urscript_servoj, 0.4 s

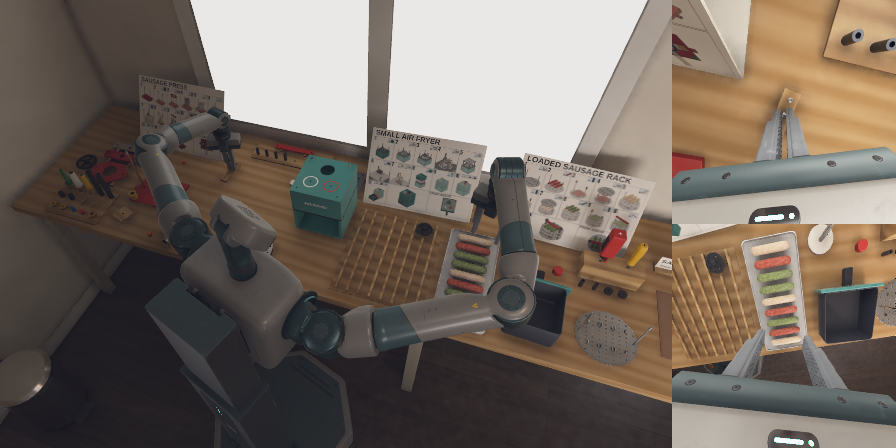R joints 111 52 -92 86 -78 105 -145, 624 -399 318, 0 0 -100, 0 -100 0, 62. L joints 97 71 -115 70 99 -73 36, 561 684 30, 0 0 -100, 63 -78 0, 8. Torso joints 665. Base. Camera -294 -598 1446, 48 40 -78, 61 -79 -4
servoj([1.9416, 0.9163, -1.6081, 1.5065, -1.3601, 1.8382, -2.5285]) # right
rq_move(131) # right
servoj([1.6869, 1.2423, -2.0140, 1.2221, 1.7270, -1.2715, 0.6260]) # left
rq_move(240) # left
set_torso([0.665])
set_base([0.000, 0.000, 0.0000])

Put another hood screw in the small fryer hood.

servoj([1.7228, 1.2523, -2.0011, 1.2352, 1.7149, -1.3170, 0.6326]) # left
rq_move(255) # left
